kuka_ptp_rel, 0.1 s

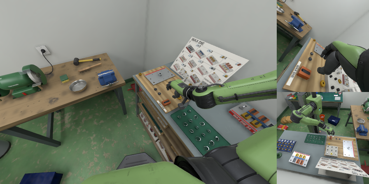R joints -33 117 142 -48 103, 451 -267 128, 33 -8 -94, 93 22 30, 40, tips 15 19 124, 23 74 125, 6 74 125, -10 40 66. Torso joints 662. Base. Camera 126 -12 562, 63 -10 -77, -15 -99 0

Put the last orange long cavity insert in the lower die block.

PTP_REL {A1 0.03, A2 0.24, A3 0.09, A4 -0.09, A5 0.21}
SET_torso({t1 -7.8})
